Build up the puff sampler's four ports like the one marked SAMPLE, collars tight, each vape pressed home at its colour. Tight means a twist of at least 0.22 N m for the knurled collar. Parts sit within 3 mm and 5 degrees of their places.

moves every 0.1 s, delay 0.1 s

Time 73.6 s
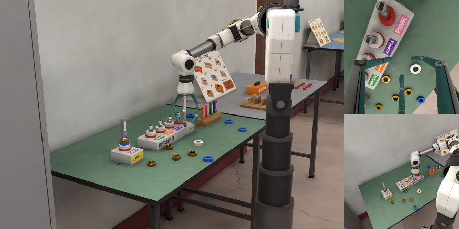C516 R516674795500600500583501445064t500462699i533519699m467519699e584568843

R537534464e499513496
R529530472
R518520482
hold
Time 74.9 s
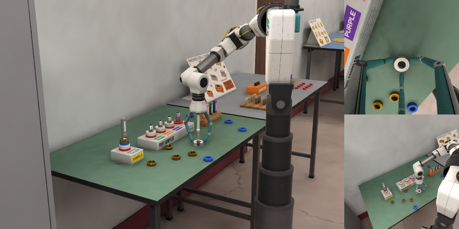C516 R529691782500600500583500445055t500466699i530517699m471517699e582576840

R501502499t500504500i496498500m504498500
R501500499t500504500i496498500m504498500
Rt500504500i496498500m504498500
Rt500504500i496498500m504498500
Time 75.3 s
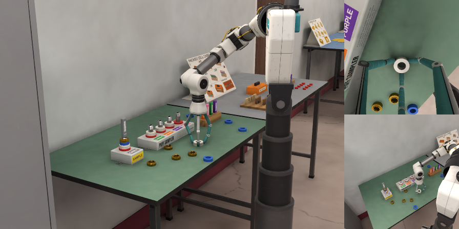C516 R529692782500600500583500445044t500471699i525515699m476514699e582577840

Rt500501500i498498499m503498499
Rt500505499i492495498m508495498
Rt500509497i487492496m513492496
Rt500511497i486493496m513492496
hold
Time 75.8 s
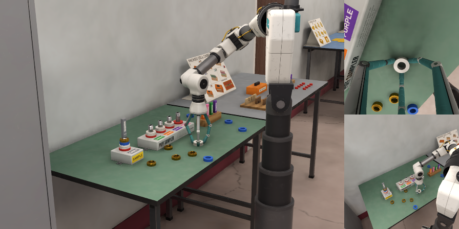C516 R529692782500600500583500445041t500472699i524513699m477513699e582577840

R500492500t500509498m513492496
R498481503i487492496
R494469512
R489460523
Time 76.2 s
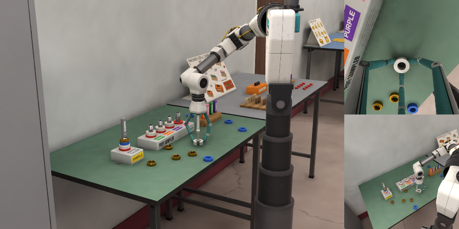C516 R529690783500600500583500445041t500473699i523514699m477513699e582576840

R484458535
R480461543
R477465548
R476470551
